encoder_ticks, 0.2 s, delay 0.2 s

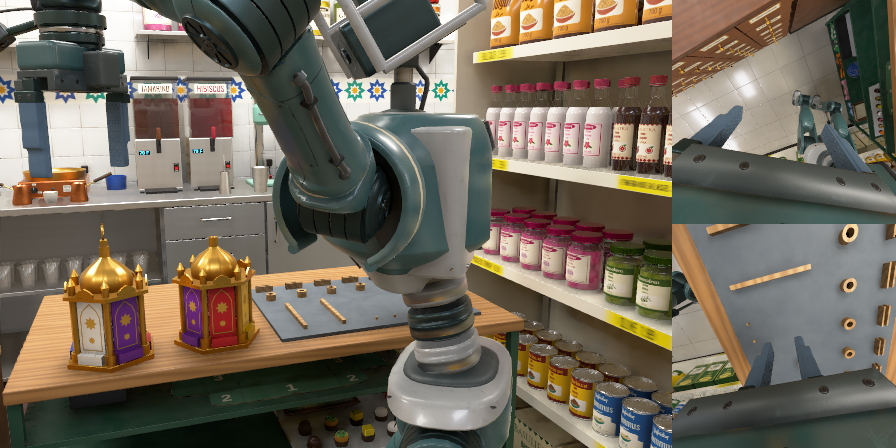R joints 68 108 -85 99 94 -73 -47, 257 -599 170, 0 -1 -100, 61 -79 0, 30. L joints 9 125 20 109 133 -102 28, 305 359 484, 0 0 -100, 0 -100 0, 110. Torso joints 438. Base. Camera -164 897 538, 31 -93 -19, -95 -32 -1
2819,3281,1080,3173,3120,1218,1508,30,2147,3465,2274,3289,3562,884,2362,110,438,0,0,2048

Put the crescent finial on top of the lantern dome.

2840,3319,952,3040,3179,1302,1312,30,2148,3463,2272,3293,3560,886,2363,110,439,0,0,2048
